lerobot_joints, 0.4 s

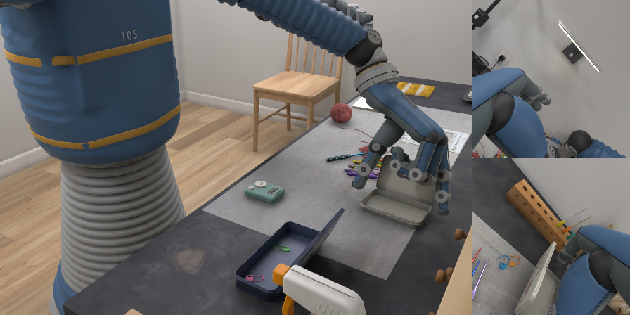R joints 97 -17 35 42 94 56 -115, 888 20 46, -2 -34 -94, 100 -7 0, 102, tips 27 -12 197, 27 162 199, 11 70 119, -18 65 106. L joints 141 54 3 143 -40 63 43, 604 245 330, 56 -82 -13, -83 -56 -4, 154, tips 26 17 196, 37 -167 199, 7 -168 200, -22 -169 194. Torso joints 218. Camera 1083 -830 524, -53 73 -44, 82 57 -2
{"right_j1.pos": 97.5, "right_j2.pos": -17.3, "right_j3.pos": 34.6, "right_j4.pos": 41.6, "right_j5.pos": 94.4, "right_j6.pos": 56.1, "right_j7.pos": -115.5, "right_grip.pos": 67, "right_thumb_x.pos": 26.7, "right_thumb_y.pos": -12.5, "right_thumb_z.pos": 197.3, "right_index_x.pos": 26.8, "right_index_y.pos": 162.2, "right_index_z.pos": 198.8, "right_middle_x.pos": 11.0, "right_middle_y.pos": 69.7, "right_middle_z.pos": 119.3, "right_ring_x.pos": -18.4, "right_ring_y.pos": 64.5, "right_ring_z.pos": 106.4, "left_j1.pos": 140.9, "left_j2.pos": 54.5, "left_j3.pos": 3.5, "left_j4.pos": 143.0, "left_j5.pos": -39.7, "left_j6.pos": 63.3, "left_j7.pos": 43.2, "left_grip.pos": 100, "left_thumb_x.pos": 26.4, "left_thumb_y.pos": 17.3, "left_thumb_z.pos": 196.4, "left_index_x.pos": 37.1, "left_index_y.pos": -167.0, "left_index_z.pos": 198.5, "left_middle_x.pos": 7.0, "left_middle_y.pos": -167.6, "left_middle_z.pos": 199.6, "left_ring_x.pos": -22.1, "left_ring_y.pos": -168.6, "left_ring_z.pos": 193.7, "t1.pos": 218.3}

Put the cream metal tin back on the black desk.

{"right_j1.pos": 110.9, "right_j2.pos": -12.7, "right_j3.pos": 33.3, "right_j4.pos": 61.0, "right_j5.pos": 91.9, "right_j6.pos": 48.5, "right_j7.pos": -102.6, "right_grip.pos": 67, "right_thumb_x.pos": 27.0, "right_thumb_y.pos": -12.8, "right_thumb_z.pos": 197.2, "right_index_x.pos": 26.9, "right_index_y.pos": 162.4, "right_index_z.pos": 198.7, "right_middle_x.pos": 11.0, "right_middle_y.pos": 69.7, "right_middle_z.pos": 119.4, "right_ring_x.pos": -18.4, "right_ring_y.pos": 64.6, "right_ring_z.pos": 106.7, "left_j1.pos": 140.9, "left_j2.pos": 54.5, "left_j3.pos": 3.5, "left_j4.pos": 143.0, "left_j5.pos": -39.6, "left_j6.pos": 63.4, "left_j7.pos": 43.1, "left_grip.pos": 100, "left_thumb_x.pos": 26.4, "left_thumb_y.pos": 17.3, "left_thumb_z.pos": 196.4, "left_index_x.pos": 37.1, "left_index_y.pos": -167.0, "left_index_z.pos": 198.5, "left_middle_x.pos": 7.0, "left_middle_y.pos": -167.6, "left_middle_z.pos": 199.6, "left_ring_x.pos": -22.1, "left_ring_y.pos": -168.6, "left_ring_z.pos": 193.7, "t1.pos": 218.6}
